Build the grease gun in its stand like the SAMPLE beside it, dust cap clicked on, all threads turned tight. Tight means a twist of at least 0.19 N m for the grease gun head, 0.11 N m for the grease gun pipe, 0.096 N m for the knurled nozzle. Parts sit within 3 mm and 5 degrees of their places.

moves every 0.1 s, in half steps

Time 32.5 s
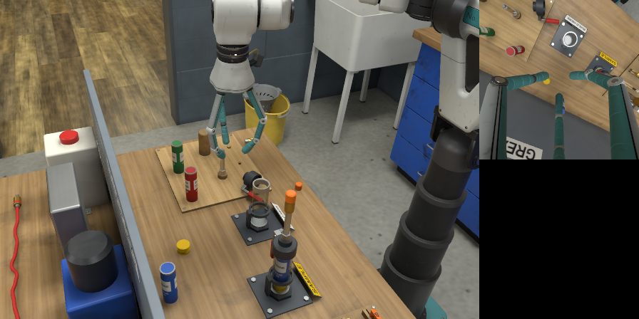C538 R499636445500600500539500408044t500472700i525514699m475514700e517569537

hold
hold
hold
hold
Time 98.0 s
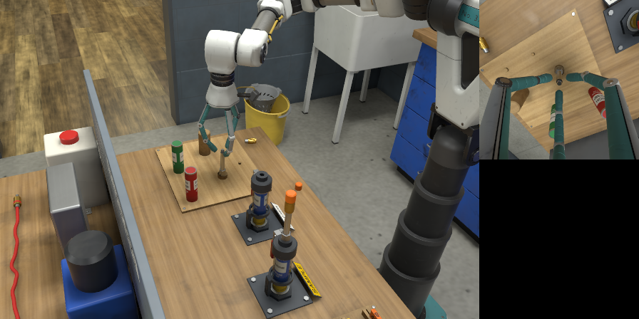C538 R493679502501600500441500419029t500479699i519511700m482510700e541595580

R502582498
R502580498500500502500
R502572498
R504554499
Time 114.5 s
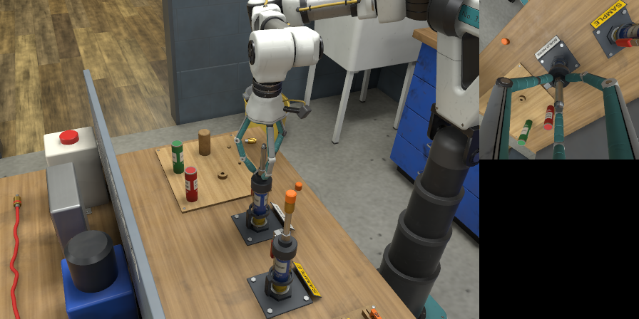C538 R517659455501600501436501423026t500480699i517510700m483509699e523598545

R504498499500344500500
R502498498500344500500
R502498498500344500500
R502498498500344500500
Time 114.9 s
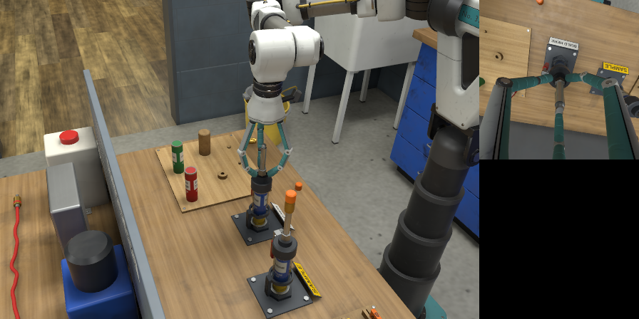C538 R517659455500600501519501402026t500480699i517510700m483509699e522595546

R504498499500344500500e498482508
R504498499500344500500
R502498498500346502500
R502498498500346500500
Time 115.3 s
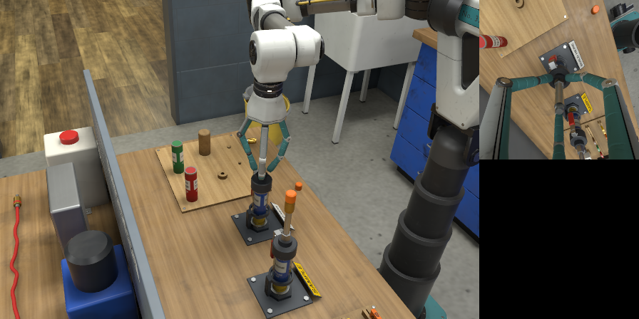C538 R517659455500600500588500452026t500480699i517510700m483509699e522593546

R502496498500344500500
R502496498500344500500e498480508
R502498498500344500500
R502498500500344500500
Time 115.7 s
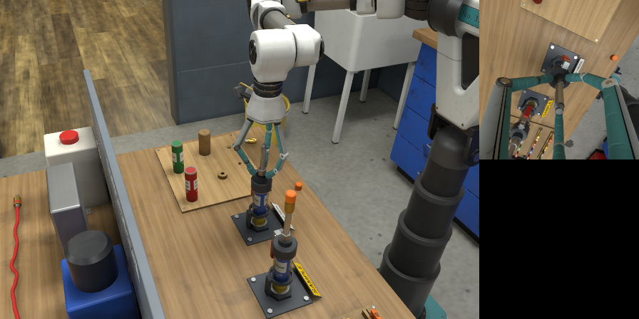C538 R517659455500600500593500537026t500480699i517510700m483509699e521590546

R504498499500344500500
R504498499500370500500t500504500i496498500m504498500
R504498499500414500500
R502498500500458500500t500504500i495498500m504498500
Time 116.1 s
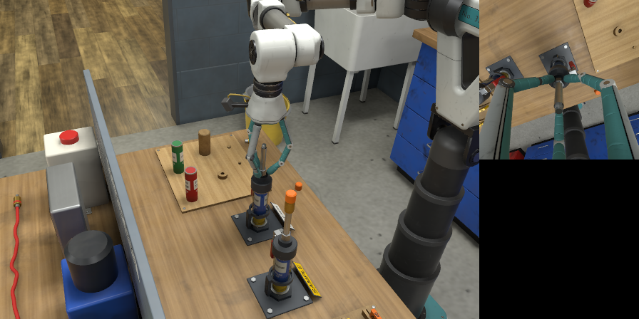C538 R517659455500600500550500587019t500484699i514508700m486508699e521589547

R502498500t500504500i496498500m504498500
Rt500504500i497498500
Rt500503499i495497498m505497498
Rt500508497i488493495m513493495
Rt500513495i482489492m519489492
R502498498500508500500t500514495i482489492m519489492
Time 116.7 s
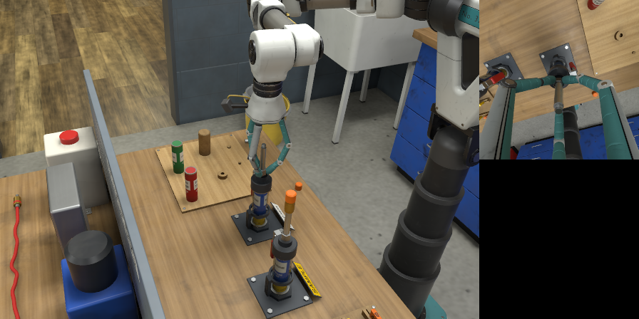C538 R517659456500600500547500588012t500487699i510506699m489506699e521589547

R502496498500548502500t500513495i482490492m518490492
R502496498500594502500
R504496499500632500500e503506505
R504498499500646500500m517489492
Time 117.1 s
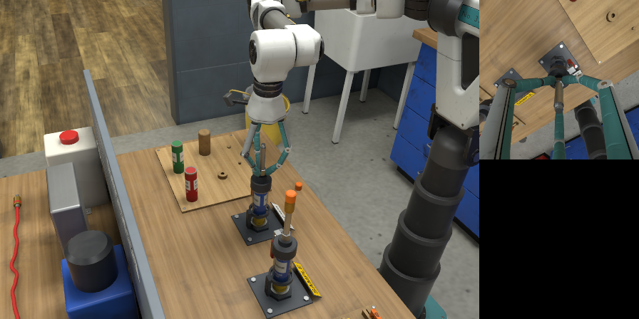C538 R517659456500600500578500563011t500488698i510506699m489507699e521590547

R502498498500652500500
R502498498500654500500t500515495i479489491m520487491
R502496498500654500500t500517494i476487489m522486489
R502496498500654500500t500519492i474486487m525484487
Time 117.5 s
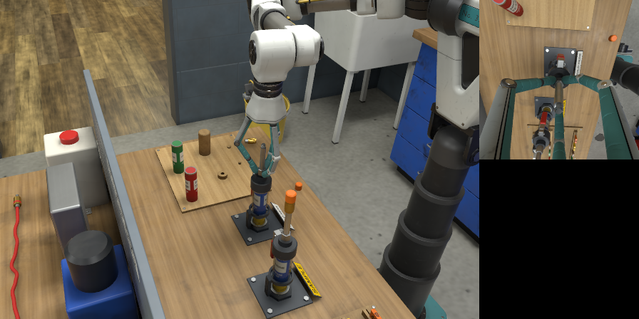C538 R517659456500600500598500482011t500488698i510506699m489506699e522592547

R502498498500654500500e502510500
R503498497500654500500
R504496499500654500500t500518493
R504496499500654500500
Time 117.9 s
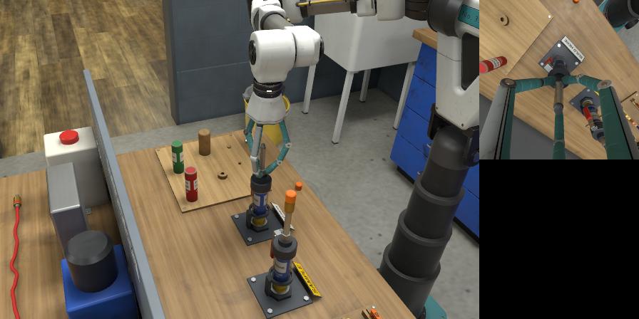C538 R517659455500600500550500413011t500488698i510506699m490506699e522594546

R502496498502654500500
R502496498502654500500
R502498498500654500500e504512501
R502498498500654500500
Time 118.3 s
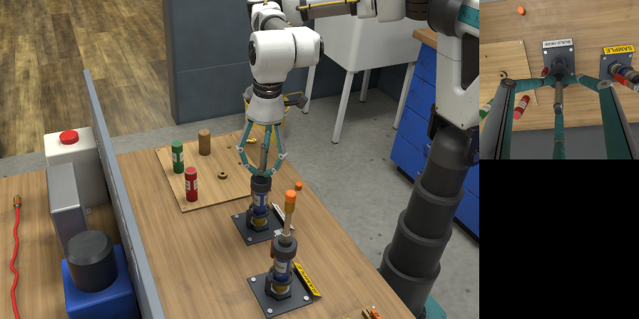C538 R517659455500600500466501406011t500488698i510506699m490506699e522597546

R502496500500654500500
R502496500500654500500
R502498498500654500500
R504498499500654500500
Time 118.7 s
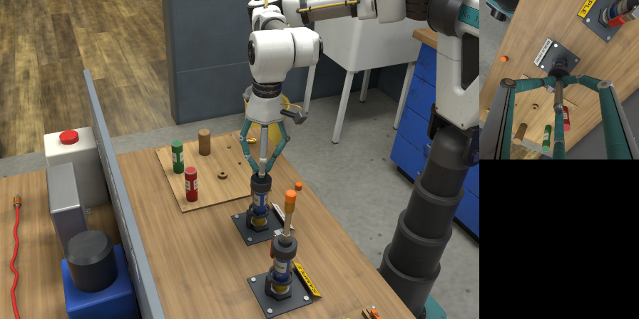C538 R517659455501600500406500465011t500488698i510506699m490506699e523600546

R504498499500654500500e505514503
R504496499500654500500
R502496498500654500500
R502498498500648500500
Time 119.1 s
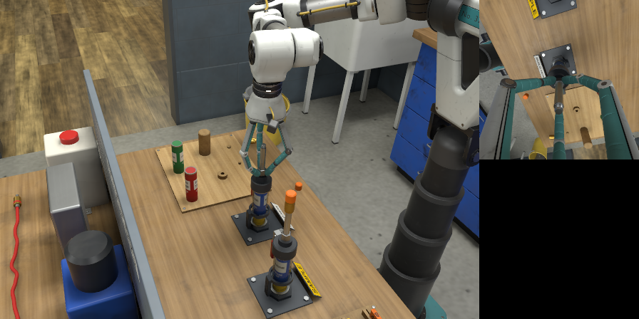C538 R517659455500600500413501549011t500488698i510506699m490506699e524603545

R502496498500614500500
R504496499500574500500t500514495i480490491m519488491
R504496499500536500500t500505499i493496498m507496498
R504496499500518500500t500499500i501500500m499500500
